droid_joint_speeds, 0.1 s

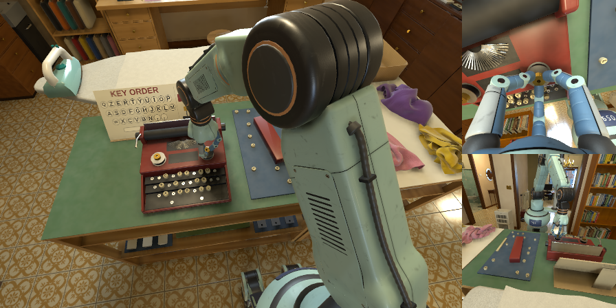R joints -25 32 95 -5 47 165, 465 227 927, 0 0 -100, -73 -69 0, 15, tips 0 -15 145, 13 7 146, -14 8 146. Torso joints 277. Base. Head -8 56. Camera 43 200 1515, 55 -8 -83, -14 -99 0

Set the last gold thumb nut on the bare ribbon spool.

[0.00, 0.00, 0.00, 0.00, 0.00, 0.00, 1.00, 0.000, -0.066, 0.039, 0.088, 0.045, 0.060, -0.092, 0.056, 0.070, 0.000, 0.000, 0.000, 0.00, 0.00, 0.00]
